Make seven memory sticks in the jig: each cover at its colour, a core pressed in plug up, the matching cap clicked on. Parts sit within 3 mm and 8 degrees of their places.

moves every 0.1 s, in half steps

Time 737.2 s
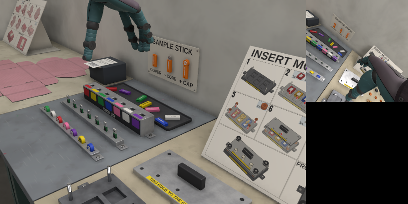C525 R481539392500600500574500567096t515488623i521606624m504606625r487607622l472604602e391439353

R498498499
B502504499
B508515496
B515530493
B521543491
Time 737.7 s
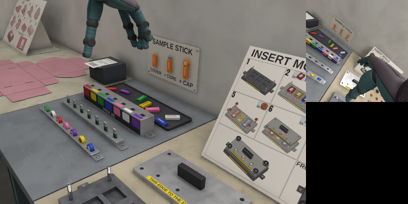C525 R480538398500600500575500566096t515488623i521606624m504606625r487607622l472604602e389439359

B524550489
B525549489
B522543490
B516532493
B509518495
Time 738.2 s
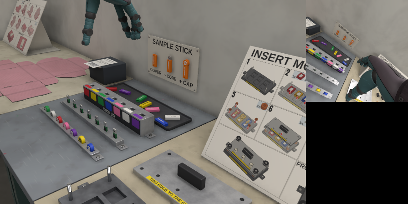C525 R475539420500600499577500563096t515488623i521606624m504606625r487607622l472604602e383439384

hold
hold
hold
hold
hold
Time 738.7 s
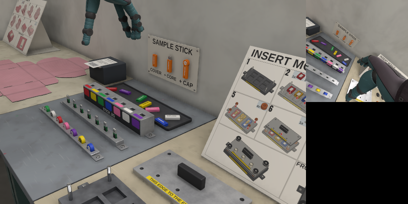C525 R475539419500600500578500563096t515488623i521606624m504606625r487607622l472604602e383439385

hold
hold
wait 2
Ri499500500m500493500r500499500
Ri497500500m500467494r500480501l501492504
Ri495500500m501445473r501448487l503463506
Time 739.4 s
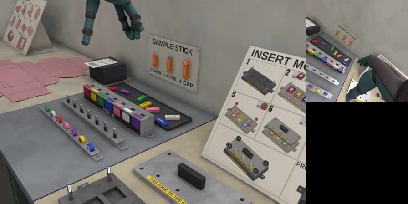C525 R475539419500600500578500563096t515488623i520606624m504594625r487601622l472603603e383439385

Ri495500500m502449457r502437457l507439486
Rm502472461r502458447l506447460
Rr502486461l505473456
Rm500497492r501499487l501496474
Rm500500494r500500498l500500491
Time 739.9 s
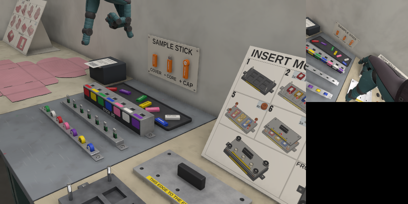C525 R475539419500600500578500563072t515488623i515605624m506543579r490540569l479538565e383439385

Rr500500498
Rr500500498l500500498
Rr500500498l500500498
Rr500500498
Rl500500498
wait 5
R498498496
hold
hold
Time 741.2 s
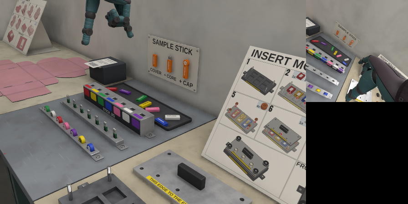C525 R475538419500600500578500563072t515488623i515605624m506544574r490540566l478539560e383439385

hold
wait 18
R497522539495498496500t500503501i500494501
R493548580492494491500t500512502i500483502
R492570613487492487500t500511501i500484501
R492578623486492486500t500512500i500487500
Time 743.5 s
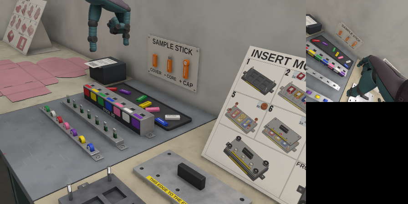C525 R474546431505600495576500565053t515499625i515589625m506544574r490540566l478539560e387440389

R493582621487492484500t500509500i500488500
R492582620487490484500t500511500i500487500
R490584619487490484500t500513500i500488500
R490584619487490484500i500488500
R490584619487492484500t500510500i500495500
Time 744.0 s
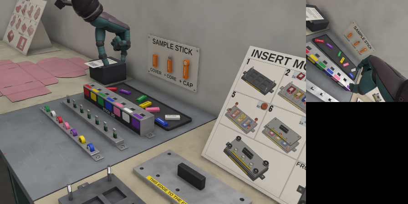C525 R474564456515598486571499570028t515515625i515571625m506544574r490540566l478539560e394448410

R493584619487492484500t500509500i500495500
R493584619487492484500t500510500i500496500
R493586619487490484500t500502499i500495499
R491586617487490484500t501512497i502484496m500500498r500501498l501501498
R493586616487490484500t500504499i500496499m501500500r500501500l500501499
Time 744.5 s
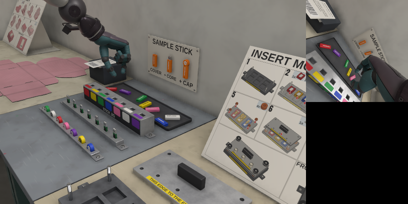C525 R473582481527594477567499575009t516528623i516559623m506544573r490540565l479539559e388467441

R493586616487492484500t501512498i501491498m500500498r500501498l500501498
R493586616487492484500t500498501i499505502m500500501r500500501l500500501
R493586616487492484500t500505499i500496499m500500499r500500499l501500499
R494582611487490487500t499495502i499508502m500500502r500500502l500500501
R494562583490492490500r500500501l500500501e454642540
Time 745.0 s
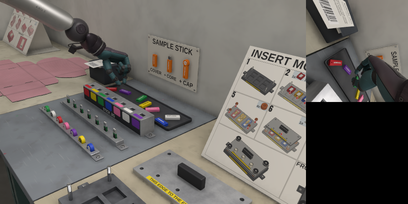C525 R472599505537588470562500579007t515530624i516562625m506544574r490540565l479540559e372501462

R493538549
R496516520498498496500
hold
hold
hold
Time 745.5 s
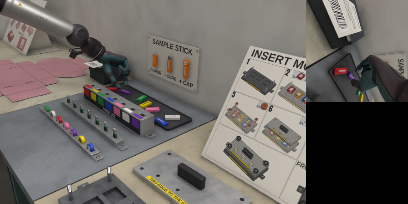C525 R471603509540587469561500579013t515527625i515566625m506544575r490540566l478539560e369513465

hold
hold
hold
R502496494
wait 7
R500510497
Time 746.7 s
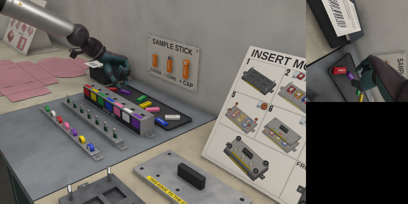C525 R472603509540587469561500579013t515527625i515566625m506544575r490540566l478539560e369512465

R500522497
R500528497
R500524497t500507500i500495500
R500516497
R500510497t500506500i500495500
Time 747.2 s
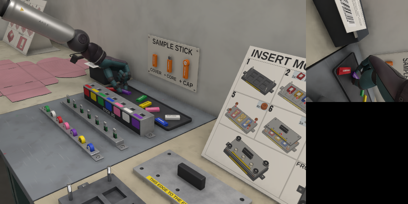C525 R472608509540587469561500579006t515532625i515563626m506544575r490540566l478539560e370516465

Rt500502499i500498499
R500504497t501506498i501494498m500500498r500500499l500500499
Rt501507498m500500497r500500497l501500497
hold
Rm500500497r500500497
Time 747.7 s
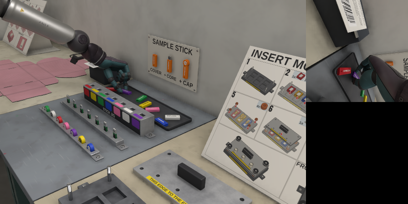C525 R472608509540586470561500579005t514533624i515562625m506544571r490540563l479539557e370516465

Rm500500497r500500497l500500498
R498496496m500500497l500500498
R498484496
R500472490507506501500m500500497r500501498l500501498
R506458477520516501500t501505499
R510456459531524500500
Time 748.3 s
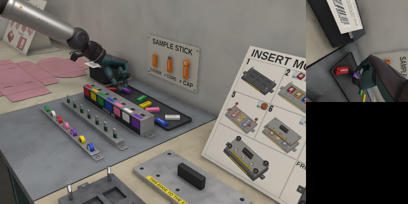C525 R472605508539588471563497578005t515533624i516562625m507544567r490541560l479540554e369513465

R514458449538530501500
R516464440540530502500
R515468437540532502500
R515470437538532501500t501506498
R517474436540532499500
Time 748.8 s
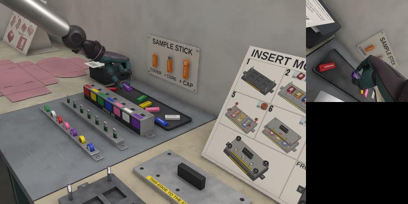C525 R475597497534594489578479559005t515533625i516562625m507544567r490541559l479541554e374497461

R515476435540532499500
R515476435541532500500
R515476435540532502500
R514478436540530502500
R515478435540530502500
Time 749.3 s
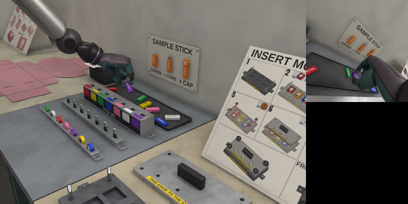C525 R478593485533594509589466531005t515533624i516562625m507544567r490541559l479541554e387484453

R515480435541530500500
R515480435541532500500
R514482436540532502500
R514484436540532502500t500504499i500496499
R515484435538532501500m500500501l500500501
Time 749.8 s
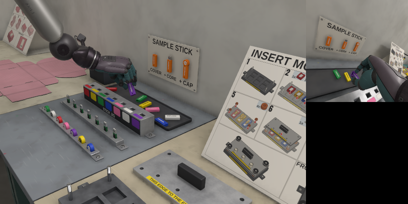C525 R481589473537589528593462500005t515533624i516562625m507544567r490541559l479541554e397477445

R515486435540532499500r499500501
R515486435540532499500
R515488435541532500500
R515488435541530500500
R514490433540530502500
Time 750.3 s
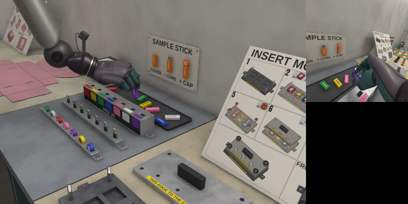C525 R485586461545579543589467468005t515533624i515562625m507544567r490541560l478541555e405475439

R515490435540530502500
R512492435540532502500
R515494435541532500500
R512496435540532499500
R515500435540532499500
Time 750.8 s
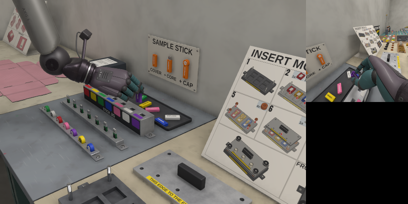C525 R488584448555565553579481441005t515533624i515562625m507544567r490541560l478541555e413474433

R513506438540532502500
R513516441540532502500
R508520452534526500500
R506518471524518499500
R501512486
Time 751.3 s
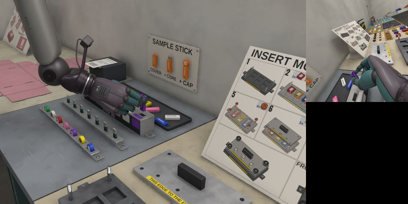C525 R491586437566551555565498424005t515533624i515562625m507544567r490541560l478541555e421478429

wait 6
R498500499
hold
hold
hold
R498498499
hold
hold
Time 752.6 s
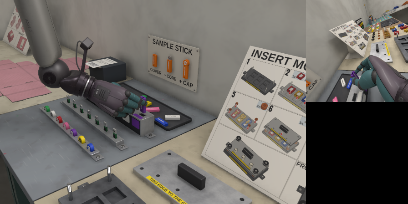C525 R491587437567550555564500423005t515533624i515562625m507544567r490541560l478541555e421479429

R497500497500492500500
R495500496500486497500
R497506495
R498512496
R500516497
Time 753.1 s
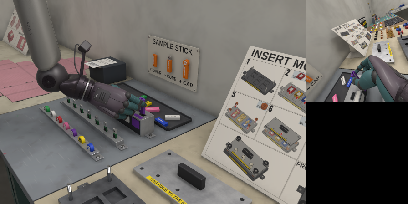C525 R491589437564549559568499427005t515533624i515562625m507544567r490541560l478541555e423480428

R498518499500498500500
R498518499
R500518497
R500516497
R500514497t500503499
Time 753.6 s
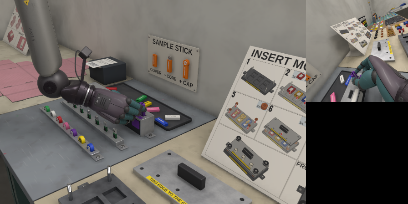C525 R491592437563549560569499428005t515533624i515562625m507544567r490541560l478541555e425483429

R498514499t500501500i500499500
R498512499t500499500i500501500
Rt500497500i500503500
Rt500496500i500504500
R500500497
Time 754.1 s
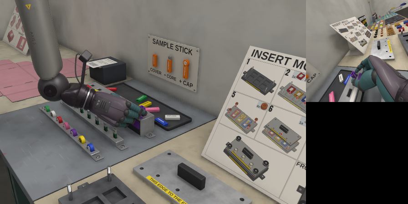C525 R491594437563550559569499428011t515529624i515565625m507544568r490541560l478541555e426486430

Rt500497500m500500502r500500502l500500502
Rm500499504r500500503
Rr500501503
R498488499m500499503r500500502l500500502
R498470499m500500502r500500502
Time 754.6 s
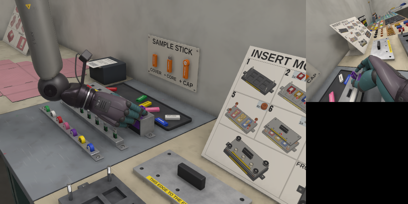C525 R491594437563550559569499428013t515527624i515567626m507543572r490541564l478540557e426485430

R500458500494494498500m500500502
R501456498485484493500r500500502
R501462498475474490500m499501502r500499501l501499501
R504468501469468487500
R506470502466466488500r500499501
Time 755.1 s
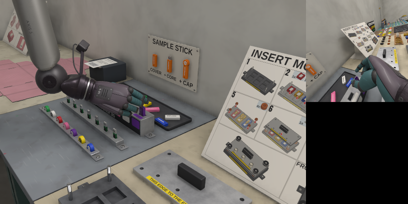C525 R491586437558555561578485439013t515527624i515567626m506544574r490540566l478540559e422480429

R509472505467466486500l501499501e484490510
R512474507467466486500e485494511
R514480511466466485500e490500510
R519486515466466485500e495506509
R520494517466466485500
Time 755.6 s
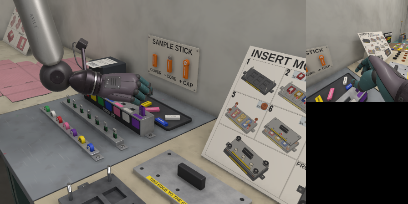C525 R494582440549564559587465466013t515527624i515567626m506544574r490540567l479539560e420478430

R522500518467466486500
R520504517466468488500
R520508517466468488500
R519510515466466488500
R519510515467466486500
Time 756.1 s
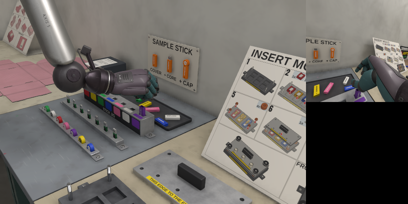C525 R498584443542574553588452498013t515527624i515567626m506544574r490540567l479539560e420481432

R517512514467466486500
R516512516467466486500
R516514516465466486500
R516516516465466486500
R516514516467466486500
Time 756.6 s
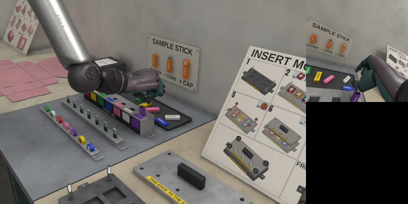C525 R501587447537582543579447531013t515527624i515567626m506544574r490540567l479539560e421486435

R514516514467466486500e500528518
R514516514467466486500
R514516514467466486500
R514518514466468488500
R513518513465468486500
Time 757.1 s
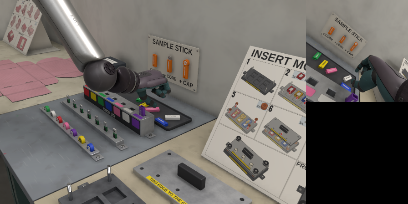C525 R504591449536588532563452561013t515527624i515567626m506544574r490540567l479539560e421491438

R513518513465466486500
R513516513467466486500
R514518514467466486500
R513518513467466486500
R511518515467466486500
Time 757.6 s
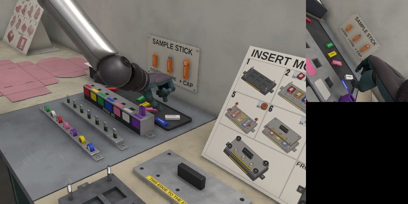C525 R507596452539590519541464584013t515527624i515567626m506544574r490540567l479539560e421496440

R511518515466466488500
R511520515466466488500e492534519
R511520515465466486500
R510522513466466485500
R511520512467468486500
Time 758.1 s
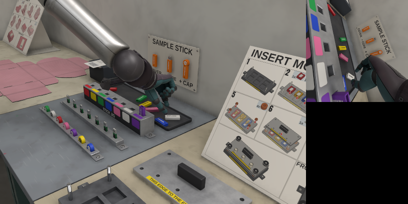C525 R510600455545589507516485598013t515527624i515567626m506544574r490540567l479539560e420502444

R511520512467468486500
R510516510471472489500
R505512507481480492500
hold
R501502498497496497500
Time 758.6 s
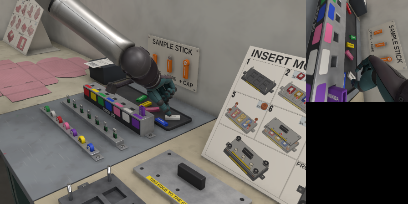C525 R512603457550587500500500600013t515527624i515567626m506544574r490540567l479539560e419507446

hold
R498498499
R498498499
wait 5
R498510499
R498522499
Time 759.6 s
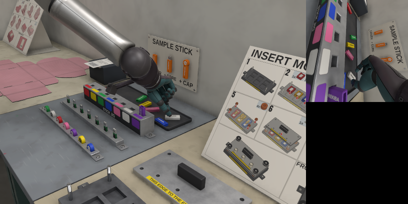C525 R512604457550586500499500600013t515527624i515567626m506544574r490540567l479539560e419508446

R498528499
R500524497t500505500i500494500
R500518497
R500512497i500494500
Rt500504500i500494500
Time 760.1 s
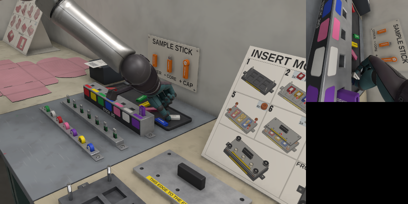C525 R512608457550586501499499600007t515531624i515562626m506544574r490540567l479539560e420510446

Rt501502499i501496499m500500499r500500499
R500506497499500502500t501506499i501494498m500500497r500500497l500500498
Rt501506498
Rt501508498i501493498m500500497r500500497l501500497
Rm500500497r500500497
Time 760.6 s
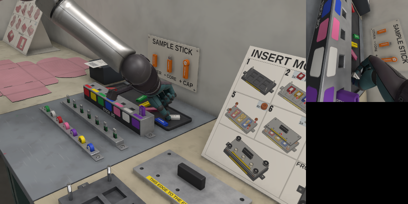C525 R512608457550587501499499600006t515532624i515561626m506544571r490540563l479539557e420511446

R498500496t501506499i501492498m500500497r500500497l501501497
R498488496
R498478496506506502500m500500497r500501498l500501498
R497470495516516506500t500506499i501494499
R494468495526526509500t500506499i501495499r500501499
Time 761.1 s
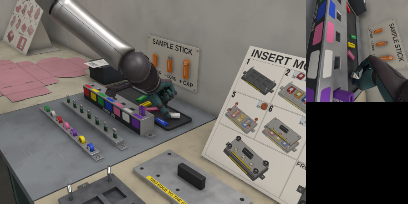C525 R512605457548587502504495600006t515531625i516560626m506545567r490540560l479540554e420508446

R491472492532532511500m500499500r500501500e502472491
R489474491534534512500e502474491
R486476491535534514500t501506498l500500501
R485476490535536514500
R485478490535536514500
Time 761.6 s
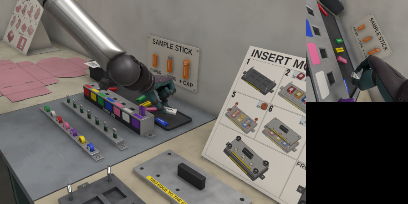C525 R509600456542590513530473591006t515531625i516560626m506544568r490541560l478540555e420502443

R483478489534536512500
R483480489534534512500
R480480489534534512500
R480480489534534512500
R480480489535534511500
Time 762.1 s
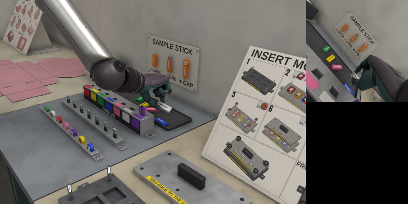C525 R505596454539589525554456572006t515531624i516560626m506544568r490541560l478540555e420496441

R480482489537536512500e497482495
R480482489537536512500e497484495
R480484489535534514500e493480496
R479484488534534512500
R479484488534534512500
